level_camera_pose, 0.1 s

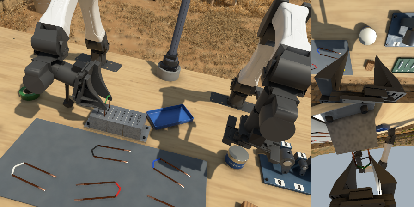R -79 469 548, 95 24 -18, 19 0 98, 43. L 301 449 421, -3 100 -3, 92 1 -39, 75. Camera 562, 9 63 77, 99 -14 0
R480617387595524482519500598043 L575612355497600497592501461075

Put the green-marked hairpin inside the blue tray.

R480617387595524482519500598038
